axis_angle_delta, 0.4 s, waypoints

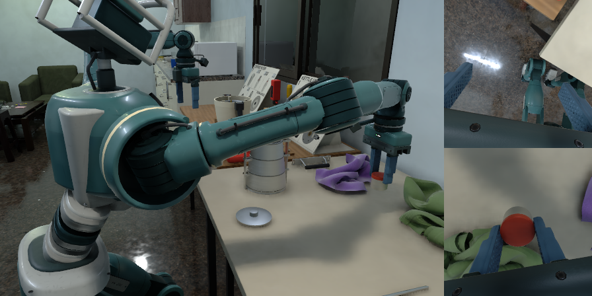R 609 -291 115, 0 0 -100, 29 96 0, 39. L 366 312 234, 0 0 -100, 0 -100 0, 110. Base. Camera -135 -745 455, 49 81 -32, 85 -52 -1

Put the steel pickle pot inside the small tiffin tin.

right position: -4.5 11.1 7.2; rotation: 0.69 0.63 -0.36 0.1; gripper: 3.0
base: 0.0 0.0 0.0
